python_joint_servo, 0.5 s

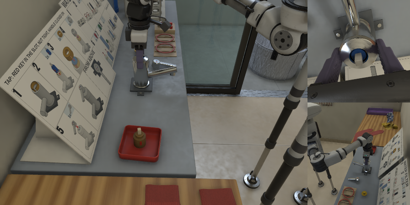R joints 33 102 -80 104 -76 96 -128, 694 167 110, 0 1 -100, -34 94 0, 56. Torso joints 547. Camera 383 856 575, 27 -70 -66, -93 -36 1
arm.servo_j([0.579, 1.773, -1.404, 1.811, -1.331, 1.677, -2.226])
arm.gripper.move(0.056)
torso.move(0.547)

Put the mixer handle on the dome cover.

arm.servo_j([0.578, 1.780, -1.398, 1.809, -1.325, 1.682, -2.225])
arm.gripper.move(0.074)
